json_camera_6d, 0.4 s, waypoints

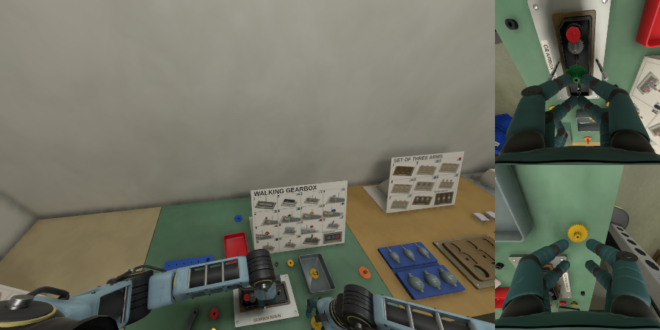R 223 504 530, -19 76 62, 13 65 -75, 23, tips 18 -20 131, 19 20 131, -19 20 131, -19 -20 131. L 65 423 558, 15 75 65, -5 -65 76, 12, tips 18 12 131, 19 -16 132, -19 -6 130, -19 6 130. Base. Camera 780, 0 -76 -65
{"right": {"position": [0.223, 0.504, 0.530], "rotation": [0.973, 0.066, 0.222, 0.127, 0.650, -0.749], "gripper": 0.023, "thumb": [0.018, -0.020, 0.131], "index": [0.019, 0.020, 0.131], "middle": [-0.019, 0.020, 0.131], "ring": [-0.019, -0.020, 0.131]}, "left": {"position": [0.065, 0.423, 0.558], "rotation": [-0.988, 0.145, 0.060, -0.049, -0.648, 0.760], "gripper": 0.012, "thumb": [0.018, 0.012, 0.131], "index": [0.019, -0.016, 0.132], "middle": [-0.019, -0.006, 0.130], "ring": [-0.019, 0.006, 0.130]}, "base": [0.000, 0.000, 0.000]}

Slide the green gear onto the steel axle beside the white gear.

{"right": {"position": [0.222, 0.504, 0.530], "rotation": [0.973, 0.065, 0.222, 0.127, 0.650, -0.750], "gripper": 0.023, "thumb": [0.018, -0.020, 0.131], "index": [0.019, 0.020, 0.131], "middle": [-0.019, 0.020, 0.132], "ring": [-0.019, -0.020, 0.132]}, "left": {"position": [0.073, 0.426, 0.559], "rotation": [-0.981, 0.194, 0.012, -0.119, -0.643, 0.756], "gripper": 0.000, "thumb": [0.019, 0.002, 0.127], "index": [0.019, 0.000, 0.125], "middle": [-0.019, 0.004, 0.125], "ring": [-0.019, -0.004, 0.125]}, "base": [0.000, 0.000, 0.000]}
